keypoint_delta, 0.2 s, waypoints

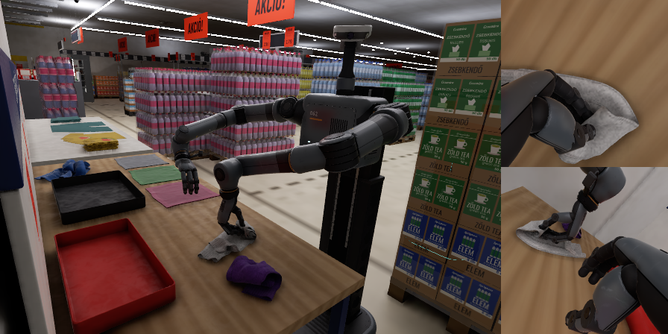R -215 435 1085, 13 94 -32, 36 -34 -87, 50, tips 17 13 123, 27 80 125, 6 80 125, -16 80 121. L -15 501 927, 64 73 24, 68 -69 26, 2, tips 18 -40 122, 25 -58 124, 6 -58 124, -13 -54 121. Base. Camera 537, 1 29 96, 100 -4 0

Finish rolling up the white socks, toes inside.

R500500500498502504501499496t500500500i500500500r500500500 L507494502484518495488510497t500497499i500503499m500501499r500498500
